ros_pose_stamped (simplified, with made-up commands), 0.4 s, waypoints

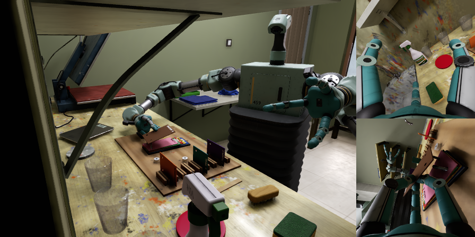R 464 -347 79, 26 97 -3, -27 4 -96, 0, tips 0 -9 147, 7 4 145, -6 4 146. L 541 197 287, 91 -40 -8, -41 -90 -16, 142, tips 0 82 147, 71 -41 147, -71 -41 147. Base. Camera 1116 298 445, -74 -59 -32, -62 78 -1
right_pose: {position: {x: 0.4642, y: -0.3469, z: 0.0788}, orientation: {x: -0.692, y: 0.190, z: 0.003, w: 0.697}}
right_gripper: {position: 0.0000}
right_thumb: {thumb_x: 0.0000, thumb_y: -0.0087, thumb_z: 0.1469}
right_index: {index_x: 0.0067, index_y: 0.0041, index_z: 0.1455}
right_middle: {middle_x: -0.0057, middle_y: 0.0043, middle_z: 0.1460}
left_pose: {position: {x: 0.5410, y: 0.1970, z: 0.2872}, orientation: {x: 0.707, y: -0.207, z: 0.671, w: 0.086}}
left_gripper: {position: 0.1421}
left_thumb: {thumb_x: 0.0000, thumb_y: 0.0820, thumb_z: 0.1466}
left_index: {index_x: 0.0711, index_y: -0.0411, index_z: 0.1465}
left_middle: {middle_x: -0.0711, middle_y: -0.0410, middle_z: 0.1465}
base: {forward: 0.0000, left: 0.0000, turn_left: 0.000}

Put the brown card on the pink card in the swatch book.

right_pose: {position: {x: 0.4647, y: -0.3468, z: 0.0763}, orientation: {x: -0.688, y: 0.188, z: 0.001, w: 0.701}}
right_thumb: {thumb_x: 0.0010, thumb_y: 0.0064, thumb_z: 0.1379}
right_index: {index_x: -0.0034, index_y: -0.0086, index_z: 0.1365}
right_middle: {middle_x: 0.0012, middle_y: -0.0079, middle_z: 0.1389}
left_pose: {position: {x: 0.5409, y: 0.1971, z: 0.2873}, orientation: {x: 0.706, y: -0.207, z: 0.672, w: 0.086}}
base: {forward: 0.0001, left: 0.0001, turn_left: 0.000}
